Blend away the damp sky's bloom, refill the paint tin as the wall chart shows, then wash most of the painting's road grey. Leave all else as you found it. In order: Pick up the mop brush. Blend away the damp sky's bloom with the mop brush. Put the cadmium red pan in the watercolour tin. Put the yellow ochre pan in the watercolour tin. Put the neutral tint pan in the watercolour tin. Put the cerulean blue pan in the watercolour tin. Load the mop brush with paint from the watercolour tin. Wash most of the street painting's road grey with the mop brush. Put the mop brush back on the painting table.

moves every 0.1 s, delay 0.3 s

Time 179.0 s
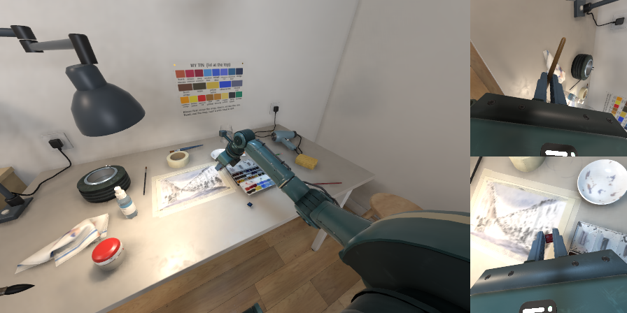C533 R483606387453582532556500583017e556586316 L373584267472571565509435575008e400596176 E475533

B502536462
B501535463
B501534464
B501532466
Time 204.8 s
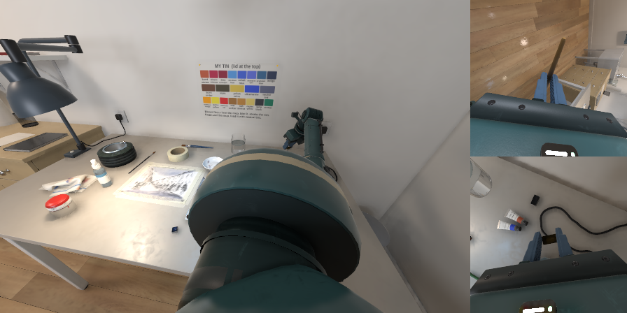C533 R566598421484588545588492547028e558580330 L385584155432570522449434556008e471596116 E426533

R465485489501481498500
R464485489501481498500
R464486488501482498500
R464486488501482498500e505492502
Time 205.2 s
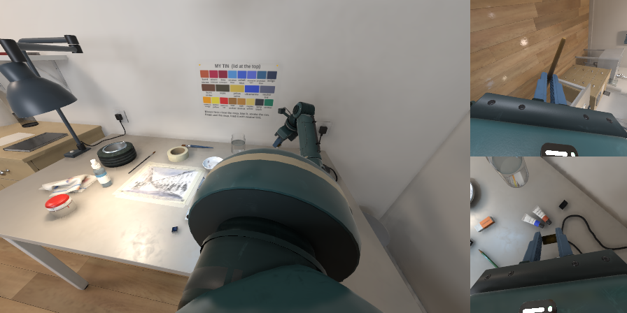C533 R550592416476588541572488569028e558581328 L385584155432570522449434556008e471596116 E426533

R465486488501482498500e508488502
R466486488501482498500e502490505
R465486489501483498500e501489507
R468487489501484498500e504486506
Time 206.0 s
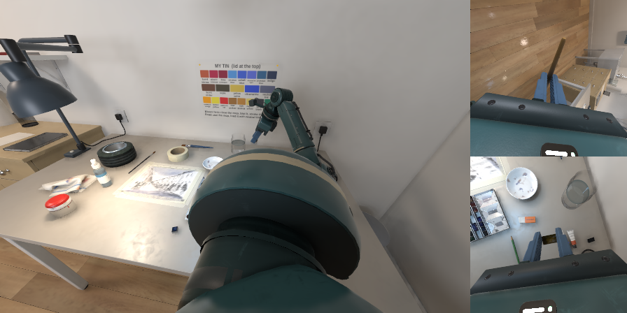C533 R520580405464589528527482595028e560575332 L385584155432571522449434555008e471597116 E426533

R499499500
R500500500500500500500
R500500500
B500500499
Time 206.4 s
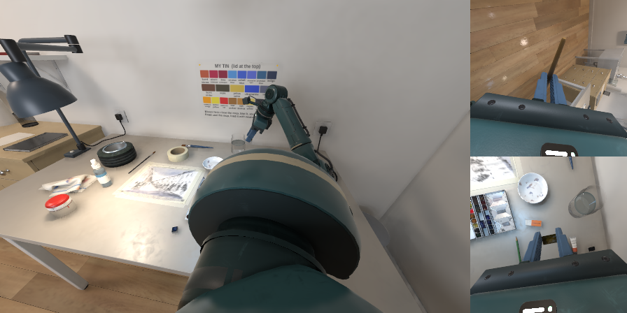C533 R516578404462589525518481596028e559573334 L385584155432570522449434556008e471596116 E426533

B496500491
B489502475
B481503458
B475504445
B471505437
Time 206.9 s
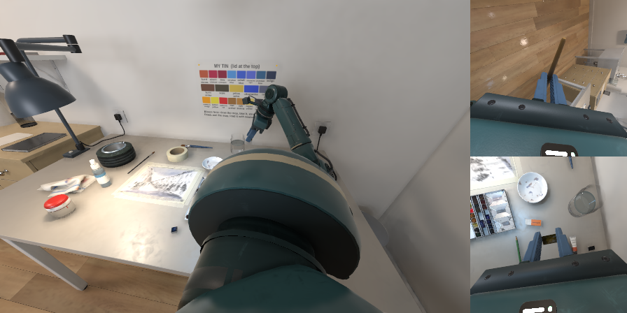C533 R516578404462589525518481597028e559573334 L385585155433571522449434556008e471596116 E426533

B471505435
B472505438
B476504446
B482503458
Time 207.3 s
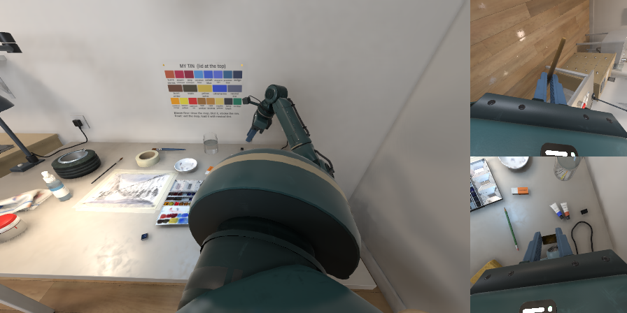C533 R516578404462589524518481597028e559573334 L385584155433571522449434556008e471596116 E426533

B490502475
hold
hold
hold
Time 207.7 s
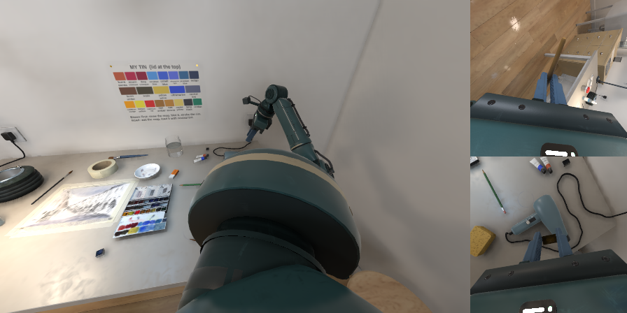C533 R515578404462589525518481597028e559573334 L385584155432570521449434556008e471596116 E426533

hold
hold
R495502496500498500500
R489504490500495501500
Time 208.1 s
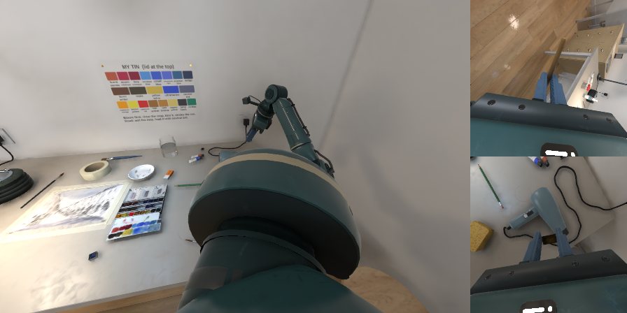C533 R516578404462589525518481596028e559573334 L385584155432570522449434556008e471596116 E426533

R479507481499490502500
R470509474498486502500e500507495
R463512468498484502500e507501493
R460513464498482503500e506501494
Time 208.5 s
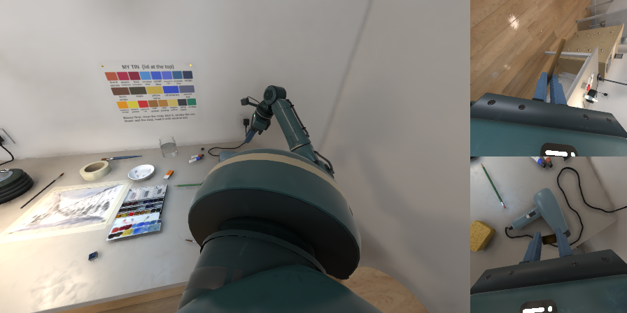C533 R513579402461589523515481597028e559574333 L385584155432570522449434555008e471596116 E426533

R460513463498481503500e500505497
R460513464498481503500e496507499
R459514463498482503500e494506501
R459513463498482503500e494504503
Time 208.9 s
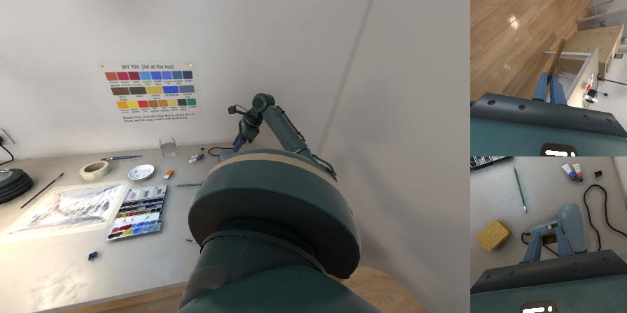C533 R498583388454588511493484598028e560576331 L385584155432571522449434555008e471597116 E426533

R460513463498481503500
R460513464498481503500
R460513464498481503500
R460513463498482504500
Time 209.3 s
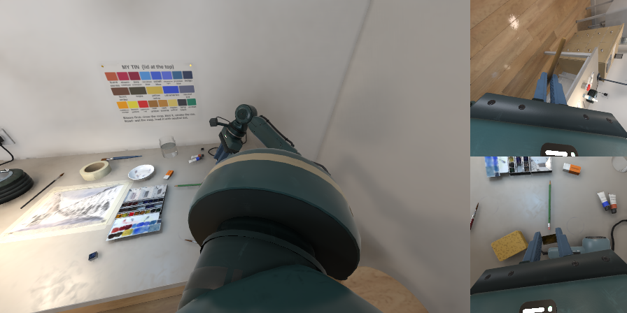C533 R480589372450586496467485593028e558578331 L385584155432570522449434556008e471596116 E426533

R461512464498482504500e482500513
R461512465498481503500e478496517
R462511471499481502500
R464510476500481501500
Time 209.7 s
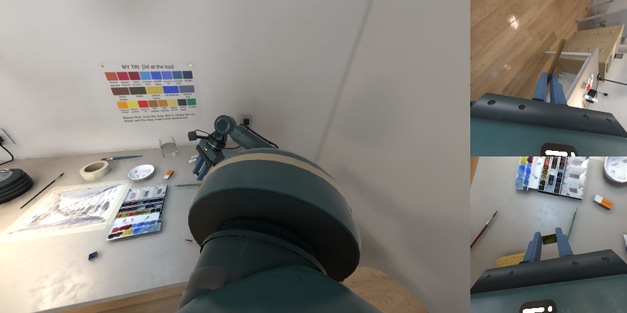C533 R463595356450584479443486581028e553578336 L385584155432571522449434556008e471596116 E426533

R466508482500481500500
R469506487500482499500
R477504494501486499500
R484503499501490499500e478476513
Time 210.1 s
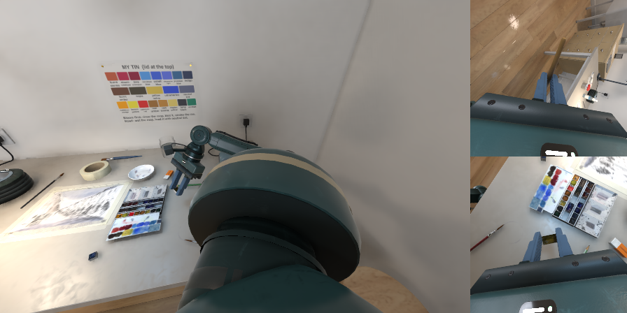C533 R447600343456582464422486562028e542573345 L385584155432570522449434556008e471596116 E426533

R487502501501492499500e479496506
R487502502501492499500e477514501
R484504501501489498500e467531496
R479505501502485497500e455530495
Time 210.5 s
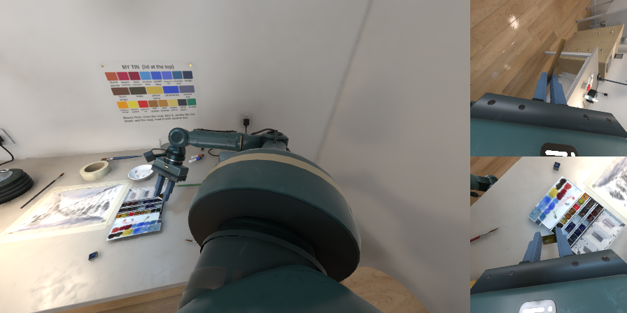C533 R437603339467583456411487543028e530559354 L385585155432570522449434556008e471597116 E426533

R475504502502483497500e449521494
R475503503502482497500
R475504502503482497500
R475504502503482497500
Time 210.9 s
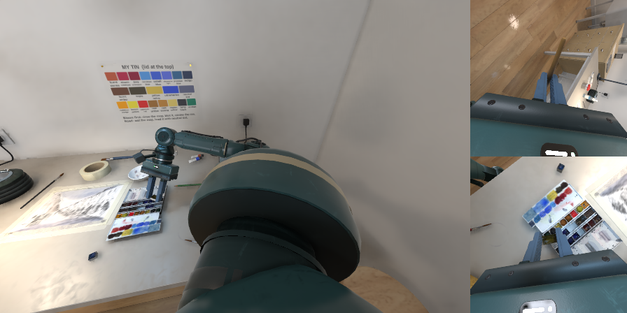C533 R430604339478585452404490526028e515569353 L385584155432571522449434556008e471596116 E426533

R479502505503483497500e457491492
R484501510503486497500e466484495
R492499514503490498500e477484498
R498498513503493498500e487487500
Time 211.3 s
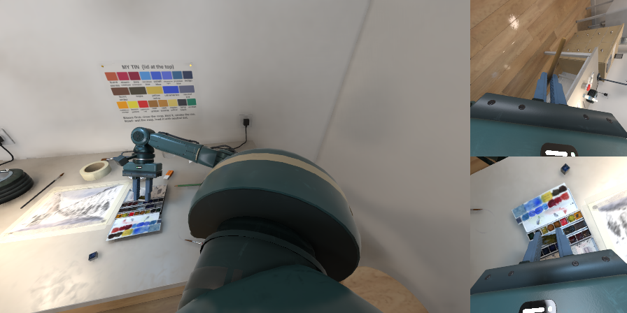C533 R419606341496587451400495499028e493573349 L385585155432570522449434556008e471597116 E426533

R500498509
hold
R501500501500500500500
hold
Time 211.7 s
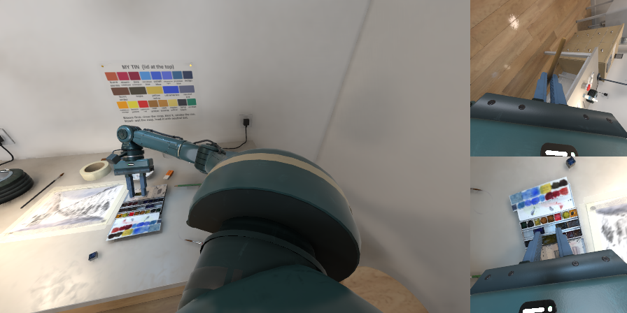C533 R415606346508589455402500482028e482566348 L385584155432570522449434556008e471596116 E426533

R500500500
hold
hold
R500504497502500499500
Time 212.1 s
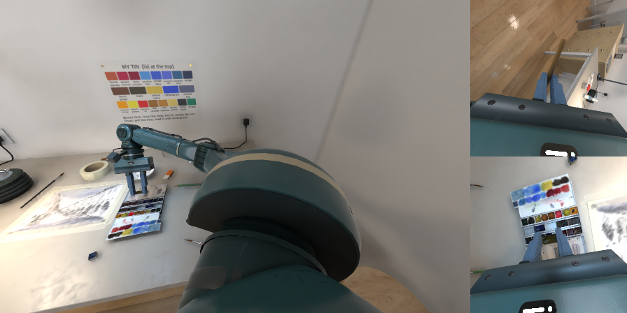C533 R415605347508589455402500481028e481565348 L385584155432570522449434556008e471596116 E426533

R501509493505500498500
R502515488508500497500
R502518486510500497500
R501516488509500497500
R500511491506500497500
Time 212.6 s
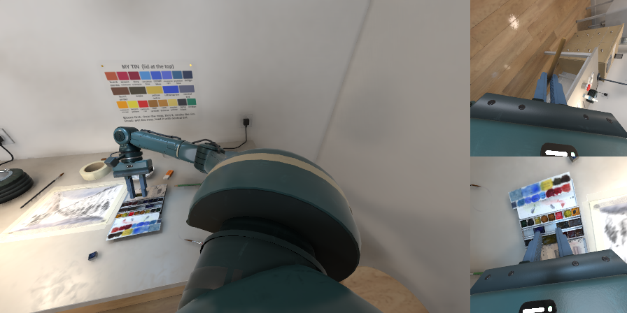C533 R415608345510591460402503481028e482566348 L385584155432570522449434556008e471596116 E426533

R500508495
R500506498
R500504500
R500502500
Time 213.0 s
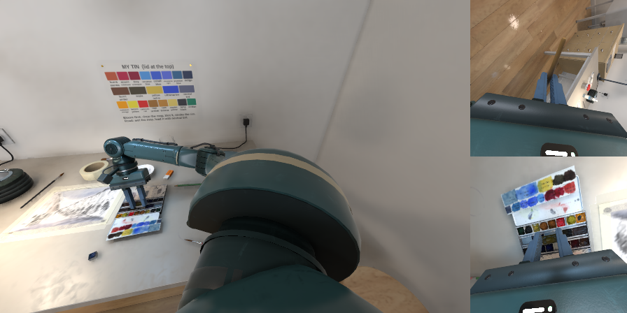C533 R416614340514594471402509482028e482569347 L385584155432570522449434556008e471596116 E426533

R499501499
R498500498
R498500498
R499500499
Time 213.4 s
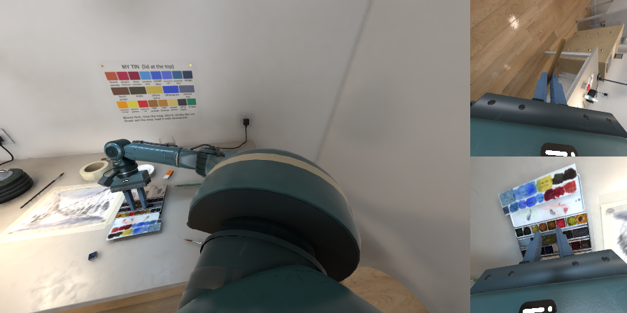C533 R416616340514594470402509482028e482570346 L385584155432570522449434556008e471596116 E426533

R500500499496500502500
R500501500491500504500
R500501501489500504500
R500501501489500504500
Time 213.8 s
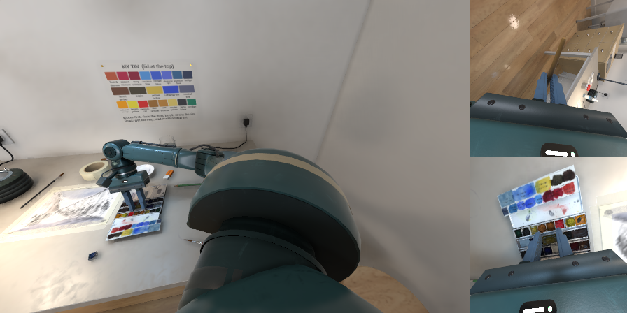C533 R415616339514594470402509482028e481570346 L385584155432570522449434556008e471596116 E426533

hold
R500501500498500501500
R500500500
hold
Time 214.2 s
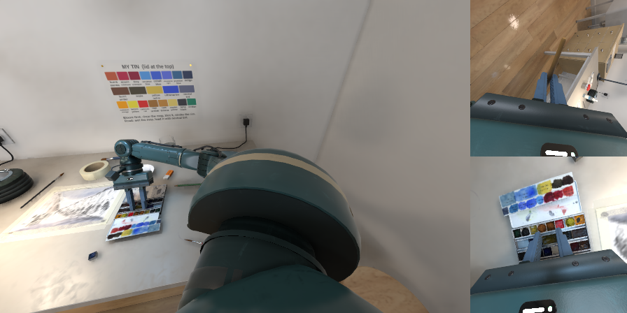C533 R415616339509589456402500481028e483571346 L385584155432570522449434556008e471596116 E426533

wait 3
R500500500500500500510
R500500500500500500507
hold
hold
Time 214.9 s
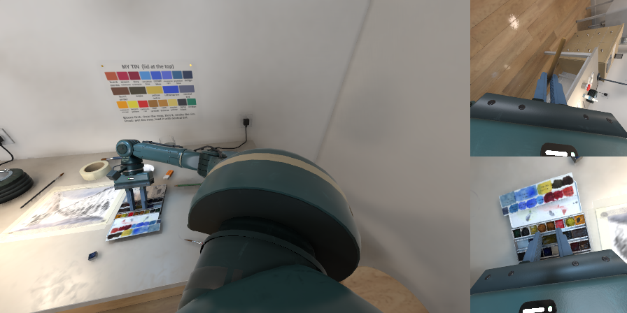C533 R415616339508589455402500481028e483571346 L385584155432570522449434556008e471596116 E426533

hold
hold
R500493500500500500505
R500486500
R500481500500501500500
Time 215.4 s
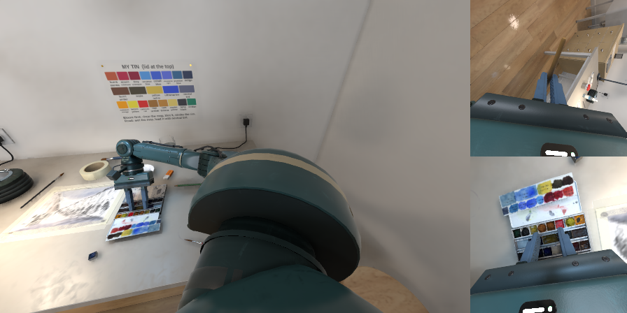C533 R415616339508589455402500481035e484571346 L385584155432570522449434556008e471596116 E426533

R500481500500504500500
R499486501500509501500
R498493503500513501500
R498498503499516502500
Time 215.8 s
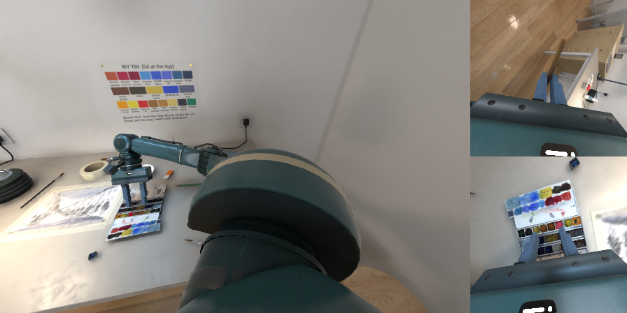C533 R415610339508589455402500482040e484570347 L385584155432570522449434556008e471596116 E426533

R497499503499518502500
R497499503499519502500e518498506
R497499503500518502500
R497499504500519502500
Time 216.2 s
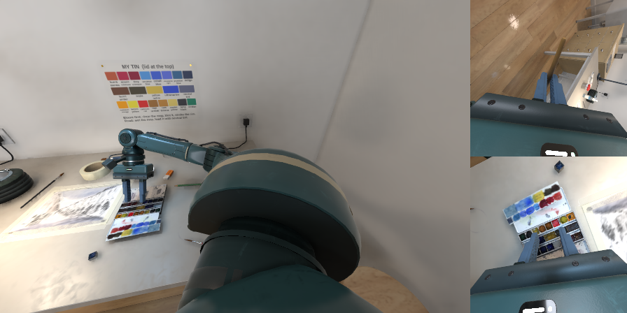C533 R414607340496589454400497503040e488569349 L385584155432570522449434556008e471596116 E426533

R497499504499519502500
R498498504499519502500
R498498504500519503500
R497499504500518503500
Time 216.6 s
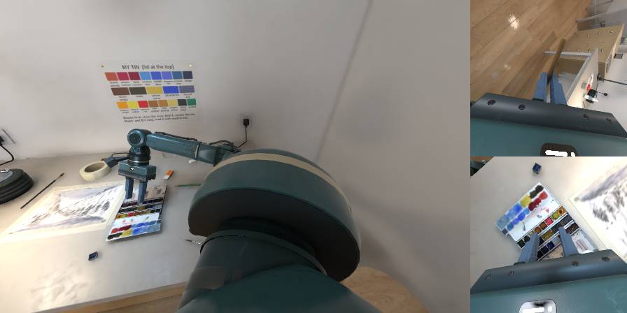C533 R413607342481588458405494531040e496569351 L385585155432570522449434556008e471597116 E426533

R497499505499518502500
R498499505499519502500
R498499505500519502500
R498499506500518502500
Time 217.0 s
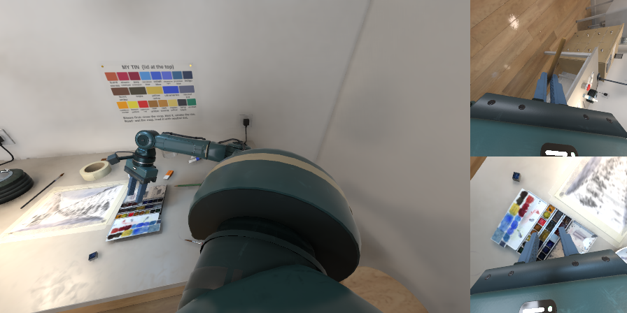C533 R412606343466587465418491556040e503568353 L385585155432570522449434555008e471597116 E426533

R498499506499519502500
R500499508499519502500
R502499511500519502500
R503499514500518502500
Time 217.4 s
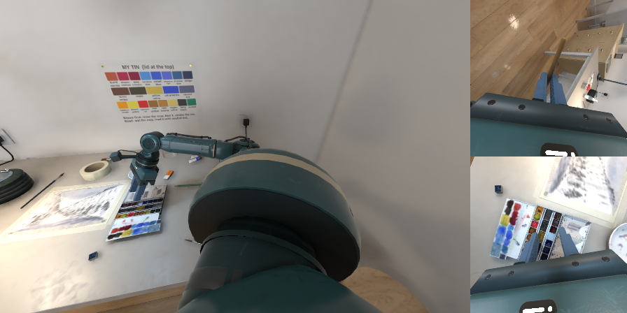C533 R411606346455586475437489577040e510566354 L385585155432570522449434555008e471597116 E426533

R505499516499518502500
R508499521499519502500
R510499524500518501500
R509499522500514501500
